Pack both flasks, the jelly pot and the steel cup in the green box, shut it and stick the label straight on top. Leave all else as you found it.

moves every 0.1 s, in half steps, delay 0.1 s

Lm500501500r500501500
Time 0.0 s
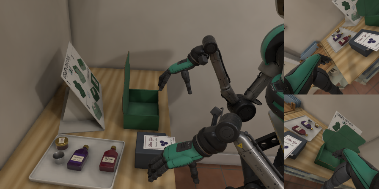C529 R536620479501600500402501521096t515488623i521606624m504606625r487607622l472604602e608639481 L526632378500600501598500478096t515512623i521394624m504394625r487393622l472396602e607631333

R510498524504486503500t500506501i500494501m500494500r500494500l500496502e508504534 L474496510500492500500t500494501i500506501m500506500r500506500l500504502
R524494563507464507500t500511501i500489501m500488500r500488500l500491504e525508588 L431490525502480498500t500489501i500511501m500512500r500512500l500509504
R532494597510446512500t500512501i500488501m500488500r500488500e545506628 L398484537502470498500t500488501i500512501m500512500r500512500
R536494608510440512500t500513500i500488500m500488500r500488500e559498638 L387484543502468498500t500487500i500512500m500512500r500512500
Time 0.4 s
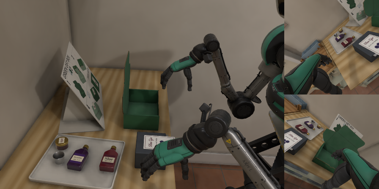C529 R539619487497600503400497505086t515496624i521596626m504598625r488598622l472598605e610640488 L517631380501600502599499487086t515504624i521404626m504403625r487402622l472402605e600630334

R539494606510440512500t500512500i500489500m500488500r500488500l501495503e572486634 L389484544502466498500t500488500i500511500m500512500r500512500l501505503
R541490604510442512500t500512500i500489500m500488500r500488500l501490503e582474626 L389484542502466498500t500494500i500502500m500502500r500506500l501507503
R539490602510440512500t500512500i500489500m500488500r500488500l500485503e586462614 L390484540502466498500t501480499i500510500m500506500r500504500l501509503
R539492602510440512500t500511500i500489500m500488500r500488500l500485501e574462588 L387486541502468498500t500499500i500500499m500501500r500502500l500506501
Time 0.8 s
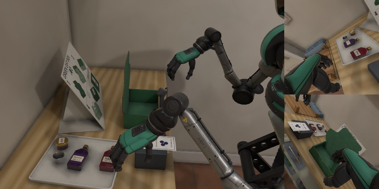C529 R545618509487599507407490464056t515511624i521582626m504583625r488583622l473588609e623638515 L494628389503600503599497510063t515491624i521413626m504413625r488414622l473410609e577627345

R536494598508444510500t500510500i500489500m500489500r500489500l500488500e558464565 L387486541504468501500t500487498i500508499m500506499
R532494587508452510500t500508500i500494500m500495500r500495500l500496500e544466550 L387486541504468501500t499507500i500498500m500501500
R523494565507462507500t500502500i500496500m500496500r500497500l500496500e530470540 L387486541502466500500
R517496544505474505500m500499500l500497500e520478528 L389486542502466500500
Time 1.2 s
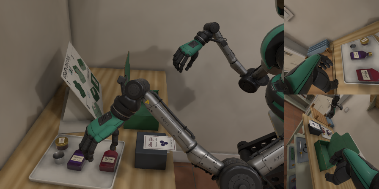C529 R551616528476597506428487432033t515523625i521571626m504571625r488571622l472575609e635630530 L471626397504600506595494532052t515484624i521418625m504417625r488416622l472414609e560618361

R508500522502486502500t500505499i500495499m500497499e511486516 L398488539502470500500
R503500509t500502500i500499500m500499500 L411490535502474500500
Rt500506499i500498499m500498500 L434492527502482500500
Rt500499500i500502500m500501500 L458494517502488502500
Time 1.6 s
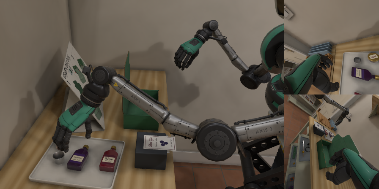C529 R553616532474596505434486426028t515525624i521568625m504569625r488570622l472572609e638627534 L451623404504600507586493550058t515489624i521416625m504417625r488416622l472414609e548600378

L478498508502494502500
Rm500501500 L491500505
hold
hold
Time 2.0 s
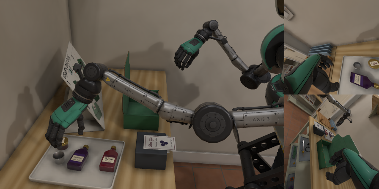C529 R553616532474597505434486426030t515525624i521569625m504570625r488570622l472572609e638627534 L447622405503600508584493553058t515489624i521416625m504417625r488416622l472414609e545591385

hold
B501499501
B505493504
B511483509
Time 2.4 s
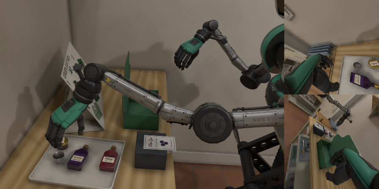C529 R553616532474596505434487426030t515525624i521569625m504570625r488570622l472572609e638627535 L447623405503600508584493553058t515489624i521416625m504417625r488416622l472414609e545591384

R499502504 B519471515
B527460521
B533452526
B537448529
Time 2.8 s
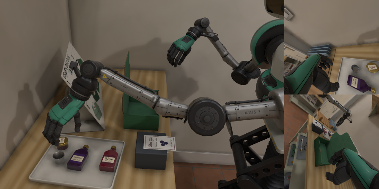C529 R543616541474596504438487423030t515525624i521569625m504570625r488570622l472572609e630627546 L443622410502600509582493557058t515489624i521416625m504417625r488416622l472414609e542591392

B538446530
B537447529
B534451527
B529458523
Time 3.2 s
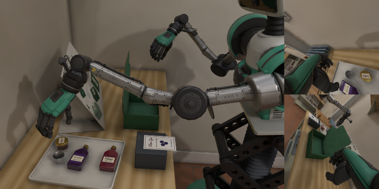C529 R522616558474597502444486418030t515525624i521569625m504570625r488570622l472572609e609627569 L434623419502600509577493564058t515489624i521416625m504417625r488416622l472414609e535591409

B522467518
B515478512
B507490506
hold
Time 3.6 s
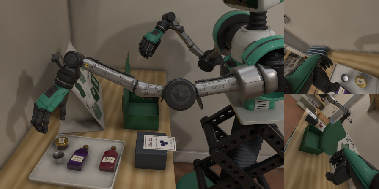C529 R510617567474597500448486416030t515525624i521569625m504570625r488570622l472572609e595627583 L429623423502600508574493567058t515489624i521416625m504417625r488416622l472414609e530591419

hold
hold
hold
hold
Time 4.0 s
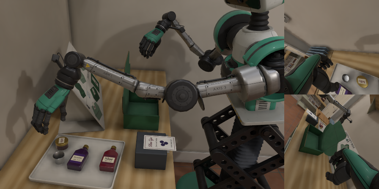C529 R511616565474596501448487415030t515525624i521569625m504570625r488570622l472572609e595627583 L430623422501600509574493567058t515489624i521416625m504417625r488416622l472414609e529591419

hold
hold
hold
R500504500 L500504500
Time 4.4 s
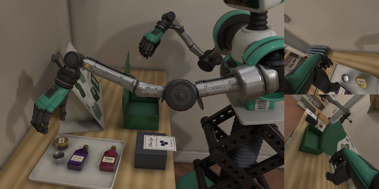C529 R511616566474597501448487416030t515525624i521569625m504570625r488570622l472572609e595627583 L429623422501600509574493567058t515489624i521416625m504417625r488416622l472414609e529591419

R499520502e510506514 L499522502e498528506
R498538499501500498500e517518523 L499542502501500498500e495556507
R500554500e516530525 L500560500e493578508
R498556499e515536516 L496558499e494578506
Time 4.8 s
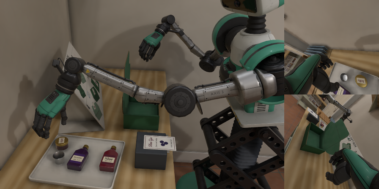C529 R511622566475597501448487415030t515525624i521569625m504570625r488570622l472572609e597629585 L430629423502600509574492567058t515489624i521416625m504417625r488416622l472414609e529597420

R500548500e510538512 L498550499e492574504
R502538501e504538512 L502536501e492572504
R503528499e499536515 L502524501e489568507
R503512499499500502500e497524514 L503508499499500502500e490550509
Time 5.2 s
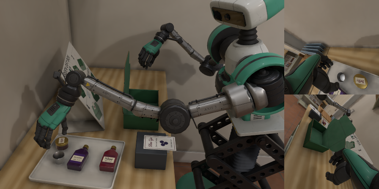C529 R511632566475597501448487416030t515525624i521569625m504570625r488570622l472572609e599636588 L429639422502600509574492567058t515489624i521416625m504417625r488416622l472414609e527612421

Re499508508
L502490501
hold
hold
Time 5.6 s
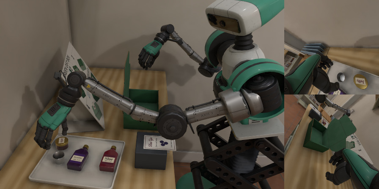C529 R511632566474596501448487416030t515525624i521569625m504570625r488570622l472572609e598639590 L429638422501600509574493567058t515489624i521416625m504417625r488416622l472414609e526618422

hold
L499520502
R500500500 L501538504
L502562507499500497500
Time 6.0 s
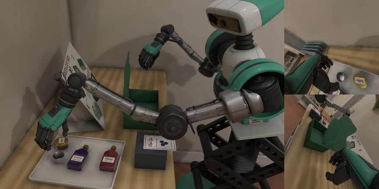C529 R511632566474597501448487416030t515525624i521569625m504570625r488570622l472572609e598639590 L429641423501600509574493567058t515489624i521416625m504417625r488416622l472414609e527619422

L502574507
L502578505
L501566503t500497500i500503500m500503500r500503500l500503500
L502546501t500491500i500508500m500508500r500508500l500509500
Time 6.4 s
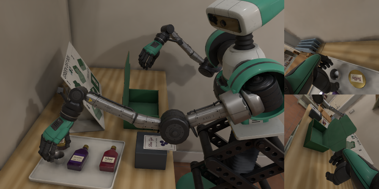C529 R511632566474597501448487416030t515525624i521569625m504570625r488570622l472572609e598639590 L430656424502600508574493567057t515489624i521417625m504417625r488417622l472415609e530625423

L502530501t500488500i500512500m500512500r500512500l500512500
Lt500489500i500512500m500512500r500512500l500512500
L500504500t500490500m500507500r500507500l500505500
Lt501497499i500503499m500501499r500506500l500505500
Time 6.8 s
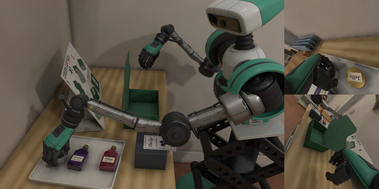C529 R511632566474597501448487416030t515525624i521569625m504570625r488570622l472572609e598639590 L430660424502600508573493567033t515478624i521430626m504429626r488429622l472428609e530626423

Lt501490498i500504499m500502499
Lt501485496i500507498m500504498
Lt501490498i500505499m500504499
Lt500489498i500508499m500507499r500502500l500503500
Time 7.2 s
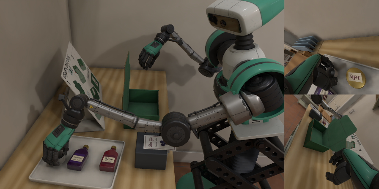C529 R511632566474597501448487416030t515525624i521569625m504570625r488570622l472572609e598639590 L430660424502600508573493567029t515474624i521431625m504429625r488434622l472431609e530626423

L502490501t500490498
L502474501t500489497r500502500
L509456503500506500500t501488497i499507498m501507498r500502500l500502500e500498489
L523442506500514500500e505508470
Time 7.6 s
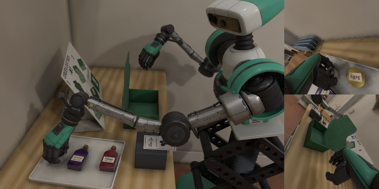C529 R511632566474597501448487416030t515525624i521569625m504570625r488570622l472572609e598639590 L430657424502600508574493567029t515475624i522432625m504430626r488436622l472434609e530626423

L545444512500526500500e518524445
L569458521500540500500t501485496i499507498e534538425
L590474528501552498500t501483496i499509498m500508498e548548426
L601482533501558498500t501482495m500509497
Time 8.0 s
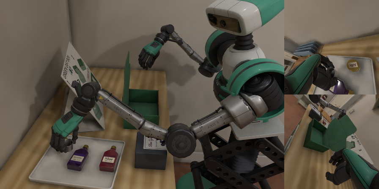C529 R511632566474597501448487416030t515525624i521569625m504570625r488570622l472572609e598639590 L440648427503600507586494550029t515475624i521432625m504430626r488437622l472435609e533630413

L605484534501560498500
L605486532501560498500i500510497
L605486532501560498500
L605484532501560498500
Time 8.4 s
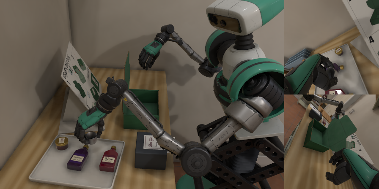C529 R511632566474597501448487416030t515525624i521569625m504570625r488570622l472572609e598639590 L461644434506600505599494512028t515474624i521433625m504430626r488437622l472435609e545640403

L605484532501560496500
L605484534501560496500
L603484533501562498500e534512470
L602484535501562498500e529494449
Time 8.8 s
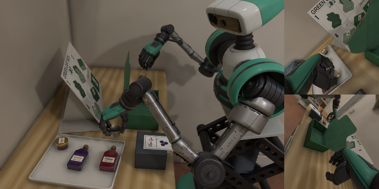C529 R511632566474597501448487416030t515525624i521569625m504570625r488570622l472572609e598639590 L482641441508600503596493471028t515474624i522433625m504430626r488437622l472435609e554645397

L596486539501560498500e520474433
L589488547501560498500e511464436
L577490558501560498500e496474469
L564494570501560496500
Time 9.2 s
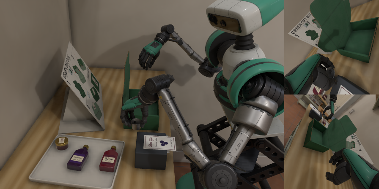C529 R511632566474597501448487416030t515525624i521569625m504570625r488570622l472572609e598639590 L501639449508600498575493435028t515474624i522433625m504430626r488437622l472435609e558642386

L550496584501560496500
L538500595501560498500
L529500602503560499500
L522502608503560499500e444488565
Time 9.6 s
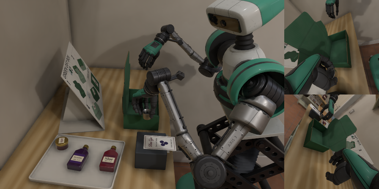C529 R511632566474597501448487416030t515525624i521569625m504570625r488570622l472572609e598639590 L511638469508600495537492408028t515474624i522433625m504430626r488437622l472435609e550640394

L518502602503556499500e445476559
L516502591500548500500e453478558
L513500571502538501500e469486550
L510500548503526499500
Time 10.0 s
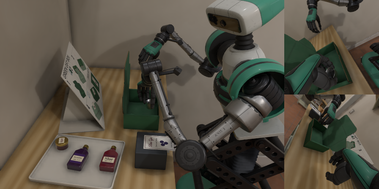C529 R511632566474597501448487416030t515525624i521569625m504570625r488570622l472572609e598639590 L514639486506600492506492401028t515474624i522433625m504430626r488437622l472435609e542637403

L504500525503514499500
Lt499485496i499507498m501508497
Lt499489498i499506499
hold
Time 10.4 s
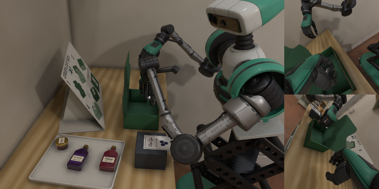C529 R511632566474597501448487416030t515525624i521569625m504570625r488570622l472572609e598639590 L515639491506600493497493400028t514475624i521433625m504430626r488437622l472435609e539636408

L502500501m501507498
Lt501487497
L500498500e487476478
Le477452458
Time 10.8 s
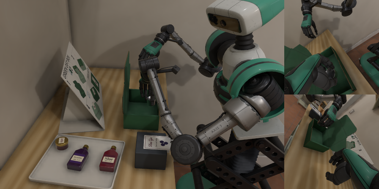C529 R511632566474597501448487416030t515525624i521569625m504570625r488570622l472572609e598639590 L515639491506600493497493400029t514476624i521433625m505430625r488437622l472435609e539636408

Lt501486497e474436448
L500498500t501487497m500507498e477432451
Lt502485496e480430455
Lt502483495i499508498m500508497e483430460
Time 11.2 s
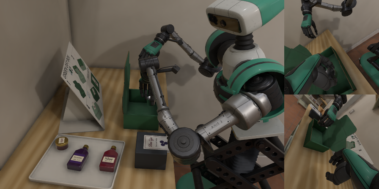C529 R511632566474597501448487416030t515525624i521569625m504570625r488570622l472572609e598639590 L515639491506600493497493400029t514475624i521433625m504430626r488437622l472435609e533621397

Lt502481495m500509497e489448472
Li499509497
Lt501484496i500508498
Lt501488497i500506498m501508497
